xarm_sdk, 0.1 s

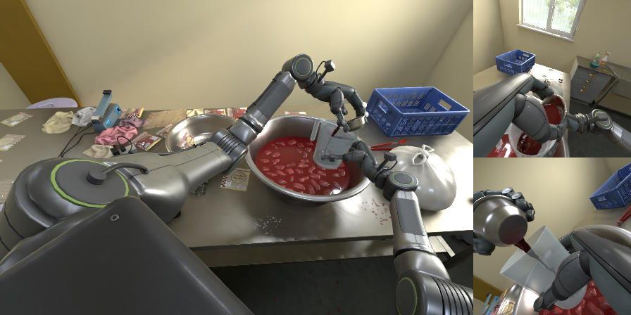R 800 200 299, -17 96 -21, 98 17 0, 106, tips 17 -10 147, 24 114 149, 5 112 150, -15 111 145, -33 106 130. L 793 162 427, -19 -70 -69, -97 26 0, 54, tips 17 -19 148, 29 -91 149, 8 -91 149, -12 -51 66, -26 -50 60. Camera 121 57 830, 54 48 -69, 66 -75 0
right.set_servo_cartesian([800.4, 199.9, 299.3, 179.5, -78.1, 100.4])
right.set_gripper_position(787)
right.move_thumb(17.5, -10.4, 147.4)
right.move_index(24.4, 114.0, 148.9)
right.move_middle(4.5, 112.1, 149.6)
right.move_ring(-14.8, 111.0, 144.9)
right.move_little(-33.0, 106.4, 129.9)
left.set_servo_cartesian([792.7, 161.8, 426.8, 179.7, -46.3, -104.9])
left.set_gripper_position(402)
left.move_thumb(17.0, -19.5, 148.0)
left.move_index(28.8, -91.4, 149.2)
left.move_middle(7.7, -91.3, 149.2)
left.move_ring(-12.3, -51.4, 66.3)
left.move_little(-26.3, -50.1, 60.1)

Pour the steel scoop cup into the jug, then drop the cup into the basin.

right.set_servo_cartesian([800.3, 199.6, 299.7, 179.4, -78.1, 100.5])
right.set_gripper_position(672)
right.move_thumb(14.9, 17.2, 151.6)
right.move_index(24.6, 94.6, 150.6)
right.move_middle(5.3, 99.4, 149.0)
right.move_ring(-14.3, 106.1, 145.0)
right.move_little(-32.6, 106.0, 130.3)
left.set_servo_cartesian([793.5, 165.0, 430.3, 179.3, -53.7, -104.1])
left.set_gripper_position(292)
left.move_thumb(18.8, -39.1, 144.9)
left.move_index(27.5, -81.8, 147.8)
left.move_middle(7.6, -81.6, 146.9)
left.move_ring(-12.6, -51.7, 66.1)
left.move_little(-25.6, -49.6, 60.4)
